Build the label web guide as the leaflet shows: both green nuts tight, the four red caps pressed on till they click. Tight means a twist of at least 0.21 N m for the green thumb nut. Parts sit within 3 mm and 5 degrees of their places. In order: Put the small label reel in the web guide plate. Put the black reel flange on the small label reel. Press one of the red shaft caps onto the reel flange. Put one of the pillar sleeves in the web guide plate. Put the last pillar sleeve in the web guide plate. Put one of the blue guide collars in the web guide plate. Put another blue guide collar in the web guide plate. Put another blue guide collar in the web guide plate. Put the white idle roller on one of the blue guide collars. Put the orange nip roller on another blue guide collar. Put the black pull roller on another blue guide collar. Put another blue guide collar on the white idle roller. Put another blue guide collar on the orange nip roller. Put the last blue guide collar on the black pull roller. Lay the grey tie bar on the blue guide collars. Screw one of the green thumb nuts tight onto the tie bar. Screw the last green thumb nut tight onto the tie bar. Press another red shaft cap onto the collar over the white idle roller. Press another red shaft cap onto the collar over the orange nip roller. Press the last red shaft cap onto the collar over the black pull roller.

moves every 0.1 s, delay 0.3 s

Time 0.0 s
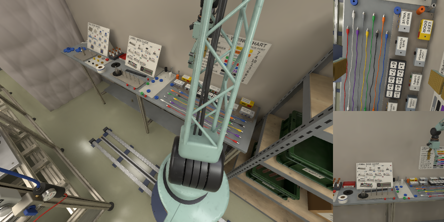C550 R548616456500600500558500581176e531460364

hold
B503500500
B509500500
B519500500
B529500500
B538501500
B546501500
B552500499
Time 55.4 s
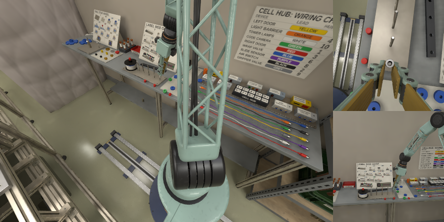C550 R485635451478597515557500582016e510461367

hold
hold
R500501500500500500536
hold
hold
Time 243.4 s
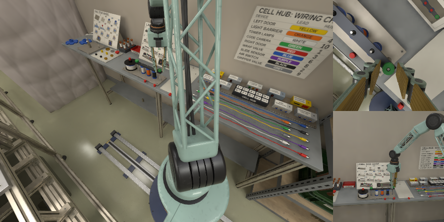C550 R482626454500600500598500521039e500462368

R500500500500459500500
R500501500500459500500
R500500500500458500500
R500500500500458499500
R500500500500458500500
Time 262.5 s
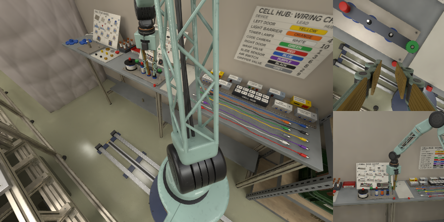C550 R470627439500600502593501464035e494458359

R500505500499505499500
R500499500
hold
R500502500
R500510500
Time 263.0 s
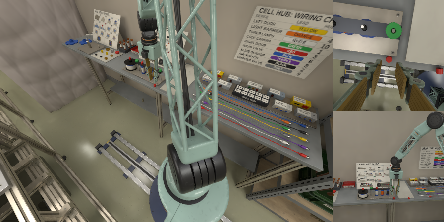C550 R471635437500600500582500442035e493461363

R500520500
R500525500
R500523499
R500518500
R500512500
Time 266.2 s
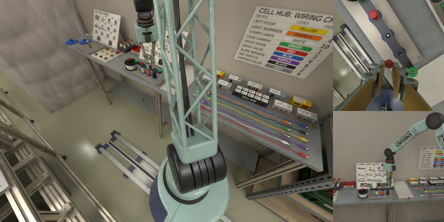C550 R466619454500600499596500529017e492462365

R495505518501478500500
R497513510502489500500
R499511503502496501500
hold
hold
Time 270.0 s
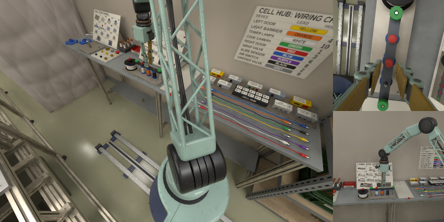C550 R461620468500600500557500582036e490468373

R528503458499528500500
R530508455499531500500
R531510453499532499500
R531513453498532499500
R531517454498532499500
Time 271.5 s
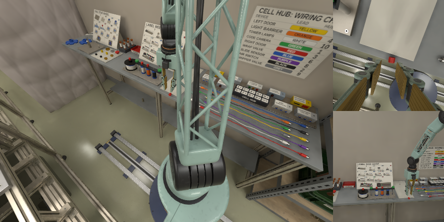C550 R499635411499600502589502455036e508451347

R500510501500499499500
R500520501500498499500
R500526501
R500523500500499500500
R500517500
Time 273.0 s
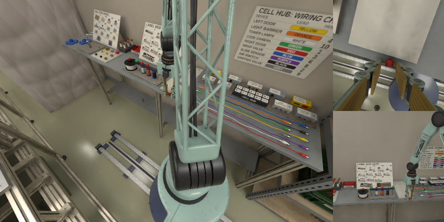C550 R499648411500600500590500457035e506457360

hold
R500498499
R500489500
R500478500
R499470502499498501500
R496469505497494501500
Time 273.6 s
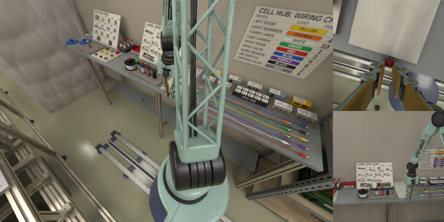C550 R500648411500600500590500457018e506456358

R494474509491485502500
R492481511485475504500
R490486515480469504500
R487488518478465502500
R485490520478463499500
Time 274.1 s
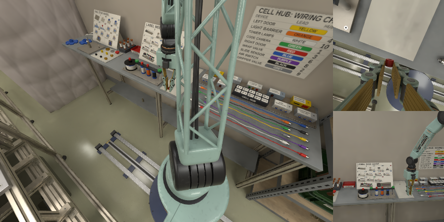C550 R498633413499600494596499471018e508453353

R485492521478462496500
R485493522478462493500
R485494522479462489500
R485494522481461486500
R485493522484461483500
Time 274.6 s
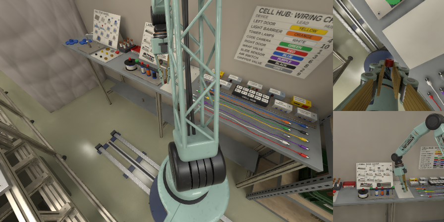C550 R492627422511592463596500529018e499465372

R485493523487461481500
R485493523489461479500
R485492523491460478500
R484492523494460477500
R485492521498463479500
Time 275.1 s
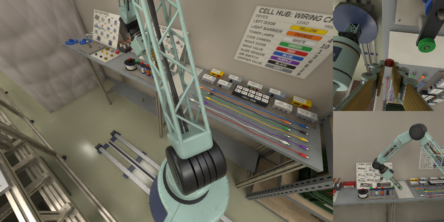C550 R484622435563568463550501586018e464487387

R487494517501470483500
R490495513502476487500
R492497512501479489500
R492496512501480489500
R492496512503481489500
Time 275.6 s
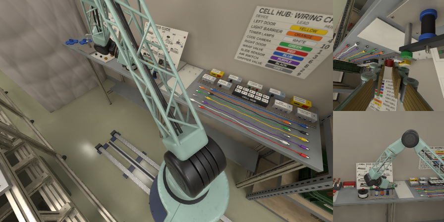C550 R477618445592539507493499600018e442493380

R491496512504480490500
R492496512504480490500
R492497511505480490500
R492500511506481491500
R492503511506482491500
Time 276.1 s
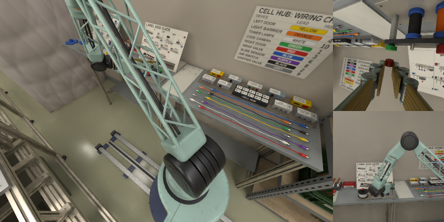C550 R473616451589520540459500591018e434495376

R492504511506482491500
R493508509505486493500
R495516505
R498517503500498499500
R499509501
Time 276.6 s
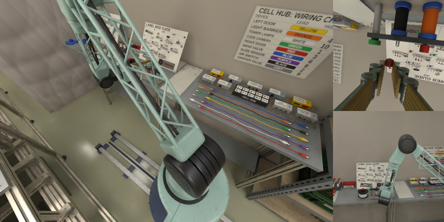C550 R469617457573502568432500573018e428502378

hold
R500500500
hold
R500502500
R500505500
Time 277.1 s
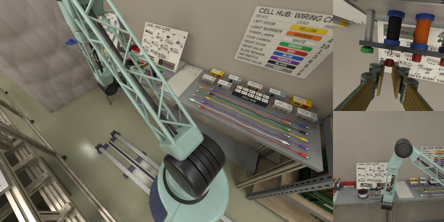C550 R468622458570500571429500570018e425506380

R500507500
R500507500
R500507500
R500508500
R500508500
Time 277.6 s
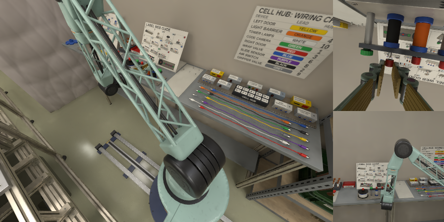C550 R468624458570500571429500570018e424508381

R500508500
R500505500
R500504500
hold
R500501501
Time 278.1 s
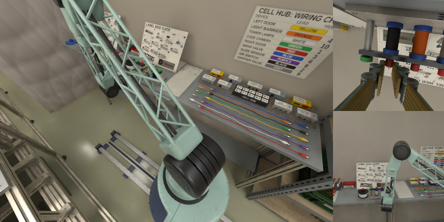C550 R468627458570499571429500570018e423512383

R500500501
R499499500
R499498500
hold
hold
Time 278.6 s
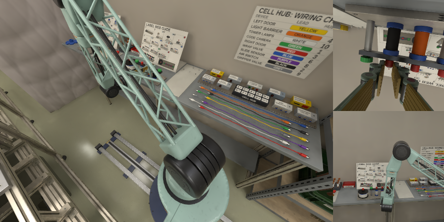C550 R468627458570500571429501570018e423511382

R500500500500500500500
hold
hold
hold
R500500500500500500524
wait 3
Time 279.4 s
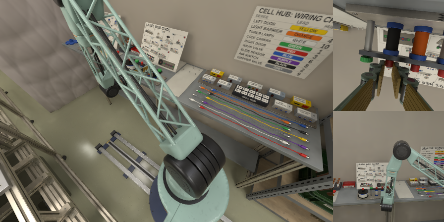C550 R468627458570501571429501570018e423510382

hold
hold
R500496500
R499486500501500500500
R499474500
R500466500
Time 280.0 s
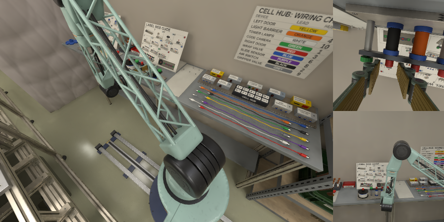C550 R468627458570501571429501570042e423510382

R499462498
R496461494
R492463489
R488467484
R486473481
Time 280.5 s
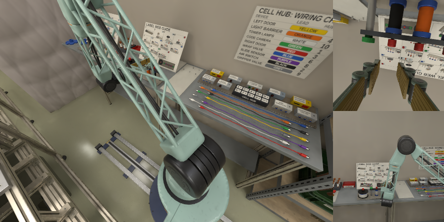C550 R467612458570501571429501570042e430495373

R487480481
R490487486
R495494493
hold
hold
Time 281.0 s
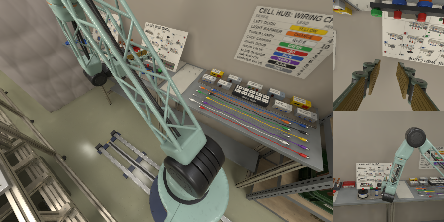C550 R461597449570501572428500570042e432485361

hold
R500500500
hold
hold
hold
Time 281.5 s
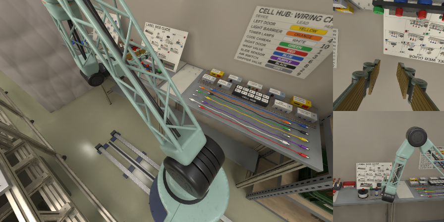C550 R461596448570500571429500570042e431485361

hold
hold
hold
hold
hold
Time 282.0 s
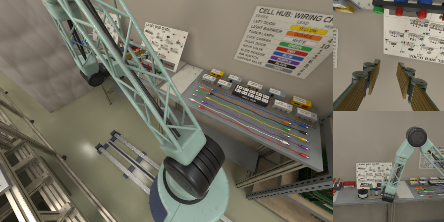C550 R461596448570500571429500570042e431485361

hold
hold
hold
hold
hold
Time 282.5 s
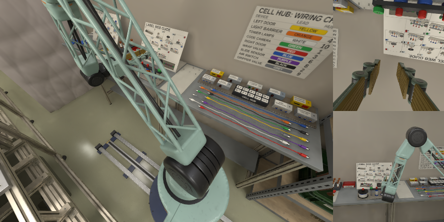C550 R461596448570500571429500570042e431485361

done
